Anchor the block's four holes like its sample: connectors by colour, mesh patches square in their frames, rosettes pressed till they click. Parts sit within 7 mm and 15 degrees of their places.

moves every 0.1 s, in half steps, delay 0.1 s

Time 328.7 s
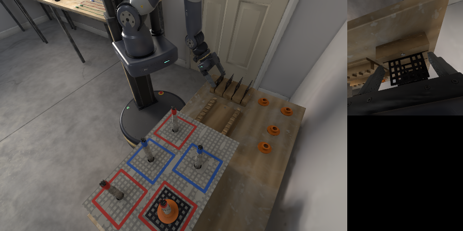C552 R549643411552575460560501580096e519514435

hold
hold
hold
R498498500500500498476
hold
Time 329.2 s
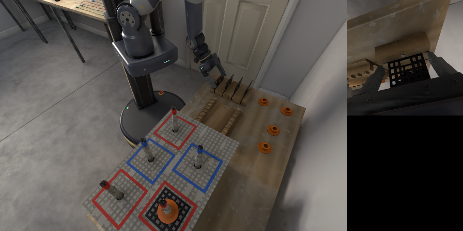C552 R550643411553575460560500580095e520515434

hold
hold
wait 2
R498498500502500500493
hold
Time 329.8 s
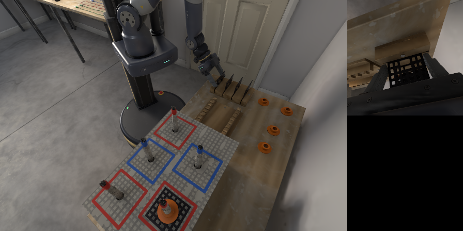C552 R550643411553575460560500580078e520515434

R498500500500500500500
hold
R500500500500500500504
hold
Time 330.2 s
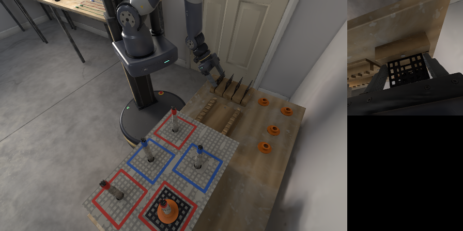C552 R550643411553575461560500580078e520515434

hold
R498494498
R498484498
R498458498
R498432496498498500500
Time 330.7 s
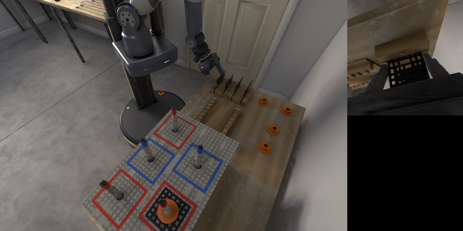C552 R550642411553575461560500580078e518513434

R499412478494490500500
R501400452486478502500
R502404424476462509500
R503414406464452515500
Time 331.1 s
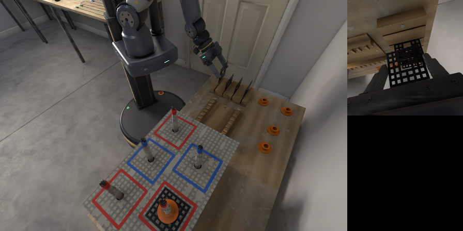C552 R550624406556574462552505585078e501498433

R501424394457446523500
R499434394451444529500
R493444396451446537500
R489454402451450545500
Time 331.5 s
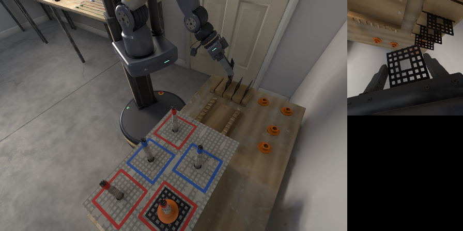C552 R550607384558572463511538592078e484490427

R486462414457460545500
R484466424463466543500
R480466425463470543500
R478468419461472547500
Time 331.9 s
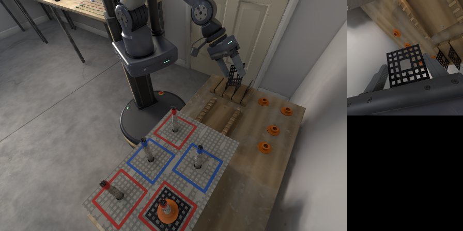C552 R548599365546577456466561571078e479489425

R472468411459474555500
R468466407462480559500
R459466401468490563500
R453466397474500565500
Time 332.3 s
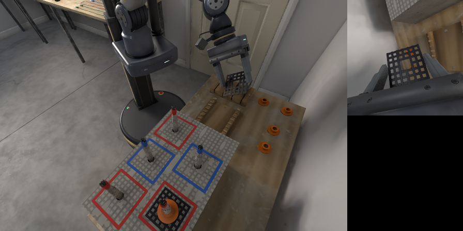C552 R542592345524577441429556544078e481490422

R447468395482512563500
R441470398490522558500
R439470406497528550500
R446474419503528538500
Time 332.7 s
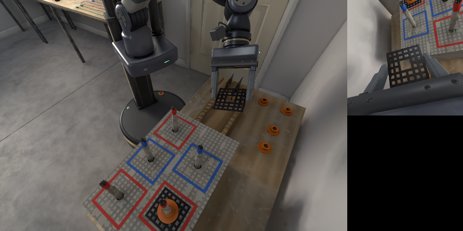C552 R530584322484571431413522544078e488498412

R456480439507524528500
R471488461504516518500
R483492478502508508500
hold
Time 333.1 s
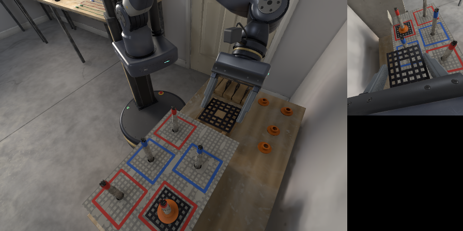C552 R520579308456566439419501559078e494507402

hold
hold
hold
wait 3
R488500488
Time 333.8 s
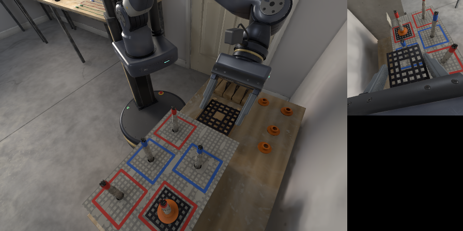C552 R520579307455566440420500560078e494508401

R475500473
R465502457
R459502447
R459506447498502500500
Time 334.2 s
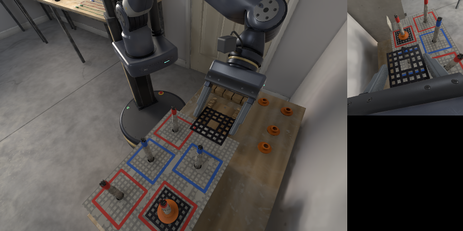C552 R514580300455566440420500560078e493509398

R463508457
R475508473
R486510484500500500500
R494516494
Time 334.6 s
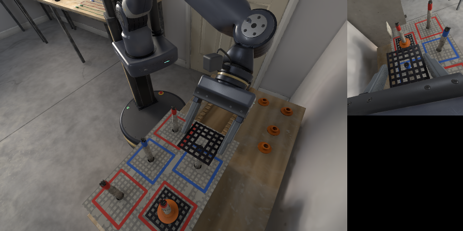C552 R508582292455566440421500561078e490513392

R498522500
R498528502
R498534502
R498552500
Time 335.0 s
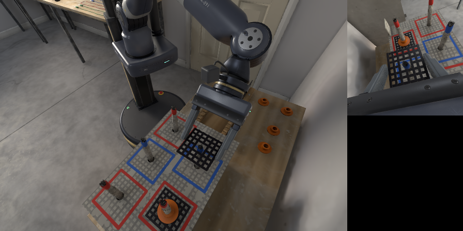C552 R507587291454566440421500561078e491515390

R498572500
R498580498
R498574498
R498560500
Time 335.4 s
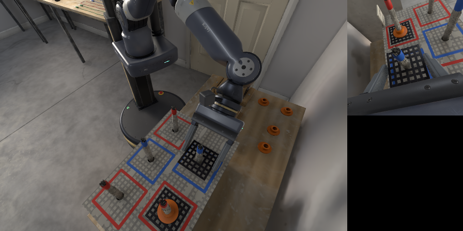C552 R507603290454566440421500561078e493521387

R498540502
R498518502
R498504502
hold
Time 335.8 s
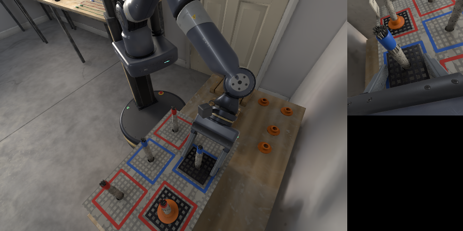C552 R507611290455566440421500561078e495525384

hold
R498498500500500500514
hold
hold
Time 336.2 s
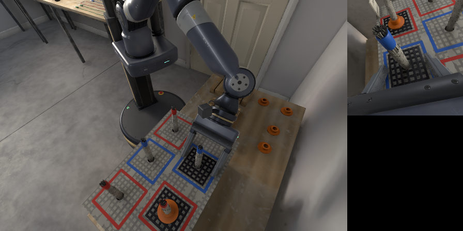C552 R507611290455566440420500561087e495525384

hold
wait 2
R502492506500500500504
R508478514
R521448529
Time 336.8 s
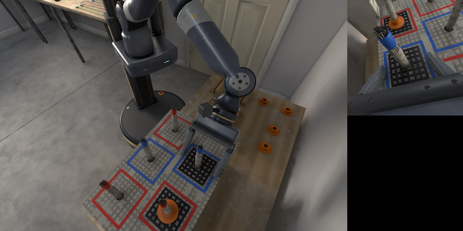C552 R508610291454566440421500561096e495525384

R533424547500498496500
R548424571498488486500
R556444591497480476500
R565470606499476458500
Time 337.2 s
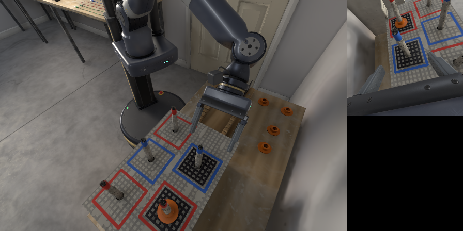C552 R517596303463568437417507555096e494513394

R567496616502476442500
R561514618510484432500
R557522623518494423500
R547524617526508423500
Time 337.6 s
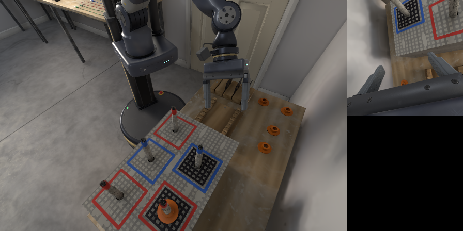C552 R531595329505577437421542545096e486497411

R539526613534518423500
R533528607536526427500
R527530607540534431500
R523532605542538439500
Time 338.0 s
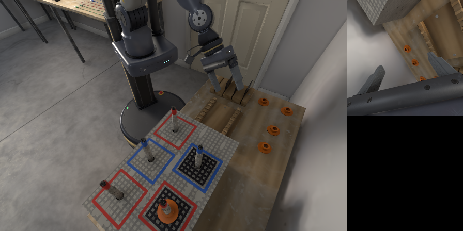C552 R540601353541577451461563567096e479491419

R517534608543542445500
R513538614543546451500
R509542616545548459500
R505546620545548467500
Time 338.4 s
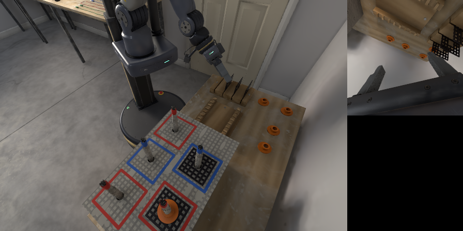C552 R544609377556571458511544589096e482490423

R501548624543546475500
R501554618540544481500
R505562608536540485500
R516566576526528491500
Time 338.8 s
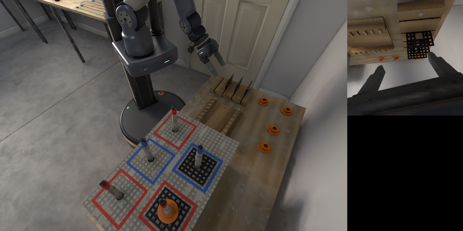C552 R545620403555574460549511586096e494494432

R525564539518518496500
R528550507510510498500
R524534491
R512516490
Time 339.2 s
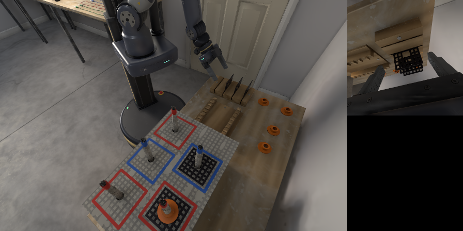C552 R550632410552576461560500580096e509503436

hold
hold
hold
R512512492
R524528481
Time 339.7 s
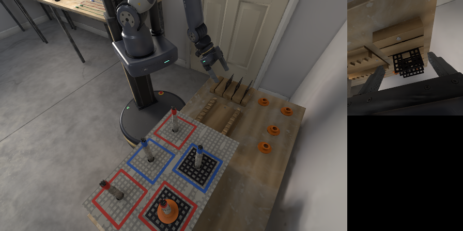C552 R551634410552576461560500580096e511505435

R529534477
R527532479
R520524483
R510516490
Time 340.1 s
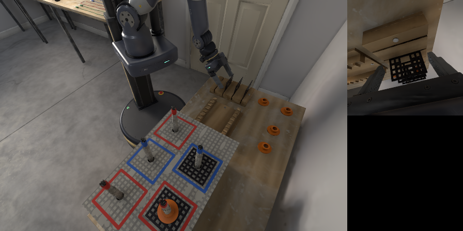C552 R557641405552576461560500580096e517512431

R504506496
hold
hold
hold
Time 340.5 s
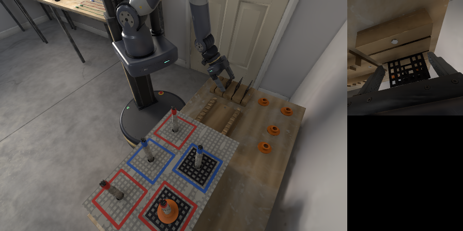C552 R559643404552576461560500580096e519515430

R498500500500500500476
hold
hold
hold
hold
